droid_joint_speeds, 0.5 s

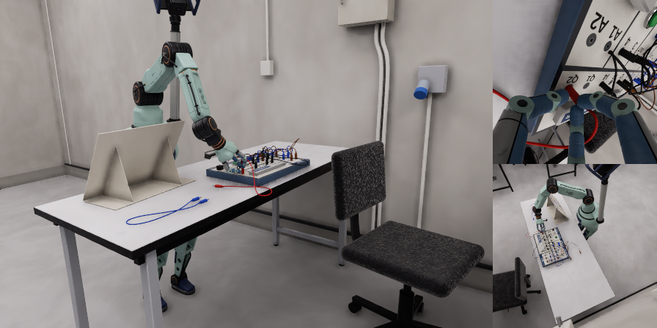R joints 14 52 90 59 54 -143, 530 30 817, 10 67 -74, 9 73 68, 10, tips 0 -17 147, 8 8 143, -8 8 144. Torso joints 278. Base. Camera 1478 -1069 1174, -62 75 -23, 77 63 -3

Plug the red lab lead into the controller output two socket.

[0.00, -0.03, 0.02, 0.00, 0.00, 0.01, 0.88, 0.000, 0.000, 0.000, 0.036, 0.018, 0.017, -0.036, 0.018, 0.017, 0.000, 0.000, 0.000, 0.000]
